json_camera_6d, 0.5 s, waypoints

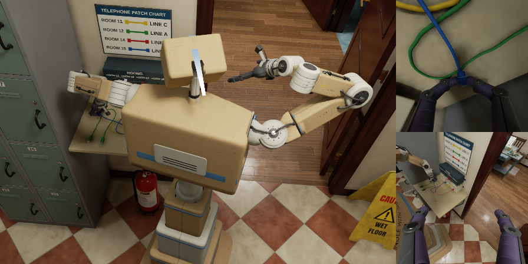R 180 -230 1288, -48 -10 87, 77 -53 36, 126, tips 0 -74 146, 0 74 147. L -553 -106 1905, -32 40 86, -71 50 -50, 11, tips 0 15 144, 0 -12 144. Base. Camera 1383, 4 -67 -74
{"right": {"position": [0.180, -0.230, 1.288], "rotation": [-0.425, -0.844, -0.327, 0.770, -0.527, 0.360], "gripper": 0.126, "thumb": [0.000, -0.074, 0.146], "index": [0.000, 0.074, 0.147]}, "left": {"position": [-0.553, -0.106, 1.905], "rotation": [0.631, 0.767, -0.118, -0.706, 0.504, -0.497], "gripper": 0.011, "thumb": [0.000, 0.015, 0.144], "index": [0.000, -0.012, 0.144]}, "base": [0.000, 0.000, 0.000]}

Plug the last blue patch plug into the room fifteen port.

{"right": {"position": [0.180, -0.230, 1.288], "rotation": [-0.424, -0.845, -0.326, 0.770, -0.526, 0.361], "gripper": 0.126, "thumb": [0.000, -0.074, 0.146], "index": [0.000, 0.074, 0.147]}, "left": {"position": [-0.552, -0.105, 1.906], "rotation": [0.632, 0.765, -0.120, -0.706, 0.506, -0.495], "gripper": 0.000, "thumb": [0.000, -0.008, 0.133], "index": [0.000, 0.019, 0.126]}, "base": [0.000, 0.000, 0.000]}
